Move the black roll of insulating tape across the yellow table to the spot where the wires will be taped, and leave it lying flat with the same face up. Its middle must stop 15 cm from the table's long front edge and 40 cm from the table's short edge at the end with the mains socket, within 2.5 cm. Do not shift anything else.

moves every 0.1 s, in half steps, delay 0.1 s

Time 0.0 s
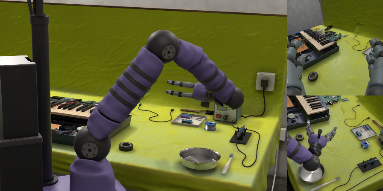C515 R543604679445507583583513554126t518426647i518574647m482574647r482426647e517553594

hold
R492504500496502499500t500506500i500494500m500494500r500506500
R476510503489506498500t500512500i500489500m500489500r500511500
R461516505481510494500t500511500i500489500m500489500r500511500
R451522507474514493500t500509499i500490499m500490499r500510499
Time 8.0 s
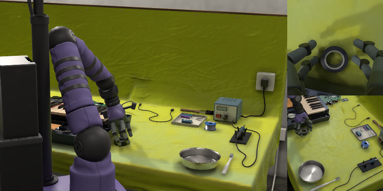C515 R486664700532595497491500400068t519458646i518542646m482542646r482458646e434557640

Rt500502500i500496500m500496500r500504500
Rt500508499i500488499m500488499r500512499
Rt500504500i500496500m500496500r500504500
Rt500505500i500497500m500501500r500500501
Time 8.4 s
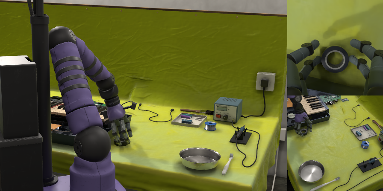C515 R486664700532595497492500400051t519466646i518532646m482535646r482465646e434557640

Rt500503500i500495499m500492499r500508499
Rt500508498i500486497m500482496r500518496
Rt500512497i500480495m500476494r500524494
Rt500497501i500505501m500497500r500503500
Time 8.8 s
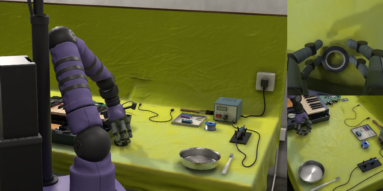C515 R486664699532595497491500400034t519473645i518523644m482534646r482466646e434557640

Rt500493502i500512503
Rm500496500r500504500
Rm500495500r500505500
R497498500r500506500
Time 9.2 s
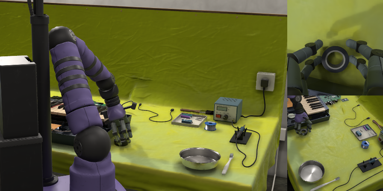C515 R486664699532595497491500400045t519469646i518530646m482535647r482465647e434557640

R499490499m500494500
R504482498m500493499r500507499e491498495
R511474494r500507499e487498491
R512472492m500492499r500508499e490496488
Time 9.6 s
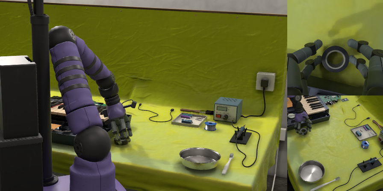C515 R486661699532595497491500400046t519469646i518531647m482535647r482466647e432557639

R510480492m500491499
Rr500509498
hold
R500500500m500490498r500510498
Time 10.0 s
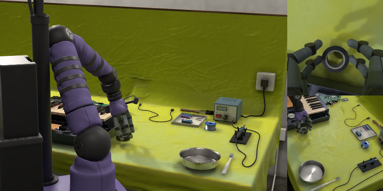C515 R488658698532595497491500400046t519469646i518531647m482534647r482466647e432556638

R500498497m500489498r500510498
R519494491500494500500r500511498e500496494
R539490478500486500500m500488498e508490488
R554488468500478500500
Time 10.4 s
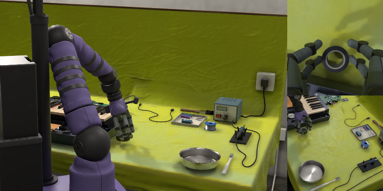C515 R490657697532595499495500400046t519469646i518531647m482534647r482466647e432555636

R566490463500474500500m500487497r500512497
R577496457500470500500
R578504452500466500500r500513497
R570514456500468500500m500486497
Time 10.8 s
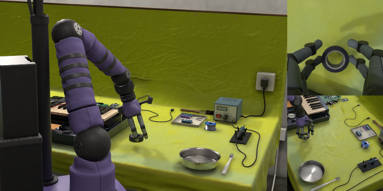C515 R506656688532595505516500401046t519469646i518531647m482534647r482466647e446548631

R555522466500474500500r500514497
R537528480500480497500
R522528488500486497500m500485497r500515497
R507520493500492500500
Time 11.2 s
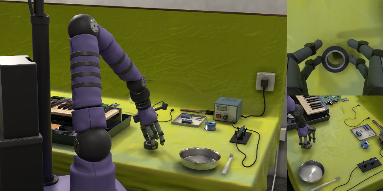C515 R517661682531595511534500406046t519469646i518531647m482534647r482466646e455546631

R500512497500496500500r500516497
R501506501500498500500m500484496
R499502501r500517497
Rm500483496
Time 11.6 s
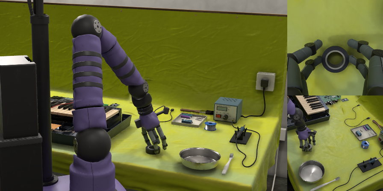C515 R518664681530595512537500407046t519469646i518531647m482533647r482466647e456547632

Rr500518497
hold
Rm500482496r500519497
hold
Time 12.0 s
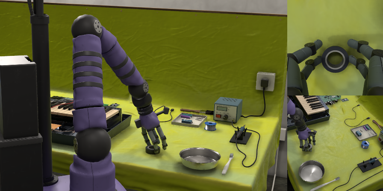C515 R518664681530595512537500407046t519469646i518531647m482533647r482466647e456547632

R501500499r500520496
R504500498m500481496
hold
Rr500521495
R496500499m500480496
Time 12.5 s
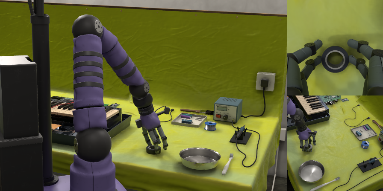C515 R519664681530595512537500407046t519469646i518531647m482533647r482466647e457546632

hold
R503500500500500500500t500498500i500502500m500481496r500520495
Rt500492500i500508500m500487497r500514496
R503502500t500487500i500513500m500494498r500507498
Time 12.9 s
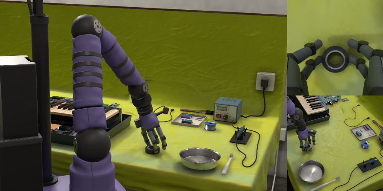C515 R518664681530595512537500407049t519468646i518532647m482534647r482467647e456546632

Rt500484500i500516500m500501499r500499499
Rt500483500i500518500m500510501r500490501
Rm500514501r500486501
R499498499m500516501r500484501
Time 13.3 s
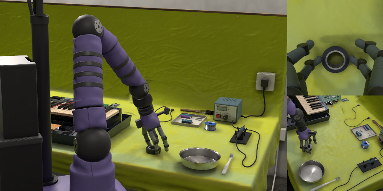C515 R518664681530595512537500407088t519448647i518551647m482540647r482461647e457547632

R499490499m500512500r500487500
R496482499m500508499
R497464500
R493442502r500498499
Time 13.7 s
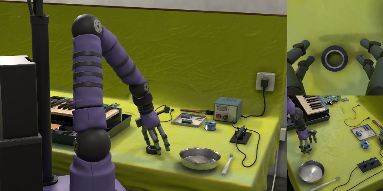C515 R518661681530595512537500407095t519445647i518555647m482554647r482446647e456545628

R486420498
R481406494
R481410491
R481424491
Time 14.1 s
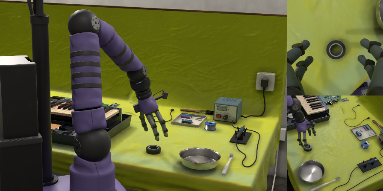C515 R515643680530595513538500407095t519444647i518556647m482555646r482445646e458539611

R487452494
hold
R500498500
hold
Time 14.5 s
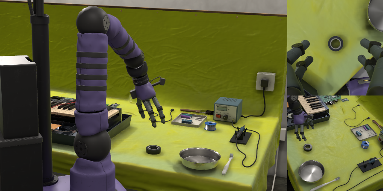C515 R513635679530595512537500407095t519444647i518556647m482555646r482445646e464538603

hold
hold
hold
hold
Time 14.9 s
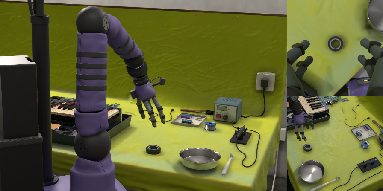C515 R513635679530595512537500407095t519444647i518556647m482555646r482445646e464538604

hold
R500500500
R503500500
hold
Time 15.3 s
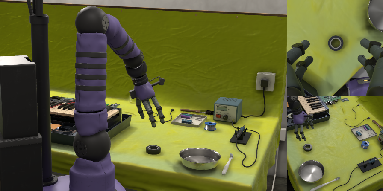C515 R512635679530595512537500407095t519444647i518556647m482555646r482445646e464538604

hold
hold
R500500500
hold
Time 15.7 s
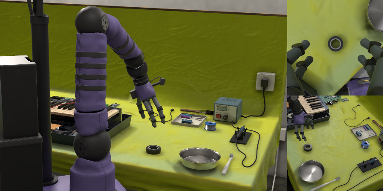C515 R513635679530595512537500407095t519444647i518556647m482555646r482445646e464538604

hold
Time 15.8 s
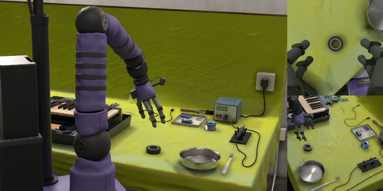C515 R513635679530595512537500407095t519444647i518556647m482555646r482445646e464538604

R497498497
hold
hold
hold
hold
hold
hold
hold
hold
hold
hold
hold
hold
hold
hold
R499500501
R501500501
R503500500
hold
hold
hold
hold
hold
R496498499
hold
hold
hold
hold
hold
hold
hold
hold
hold
hold
hold
hold
hold
hold
hold
hold
hold
hold
R503500500
hold
hold
hold
hold
hold
hold
hold
R494498500
hold
R497500500
hold
hold
hold
hold
hold
hold
hold
hold
hold
R500498500
R503500500
R504500498
hold
hold
hold
hold
hold
hold
hold
R497500500
R496500502
hold
hold
hold
hold
hold
hold
hold
hold
hold
hold
hold
R497498497
hold
hold
R506500500
hold
hold
hold
hold
hold
hold
hold
hold
R497498500
hold
R497500500
hold
hold
hold
hold
hold
R500500500
hold
hold
R496498499
R501498499
hold
hold
R503500500
done
